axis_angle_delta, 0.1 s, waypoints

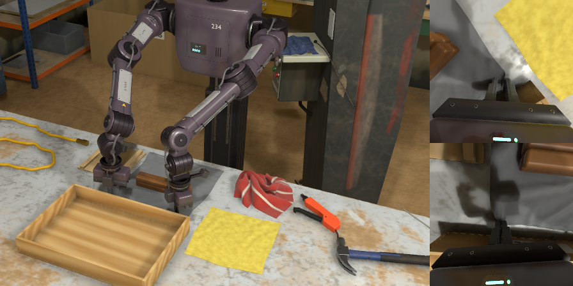R 632 -123 18, 0 0 -100, -17 98 0, 2. L 627 114 13, 0 0 -100, 70 71 0, 17. Base. Camera 1833 669 1114, -80 -29 -53, -37 93 3

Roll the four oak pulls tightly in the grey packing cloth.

right position: 0.1 0.0 -0.1; rotation: -0.26 0.18 0.95 0.6; gripper: 0.4
left position: 0.0 0.0 -0.2; rotation: 0.49 0.50 0.72 0.8; gripper: 1.1
base: 0.0 0.0 0.0
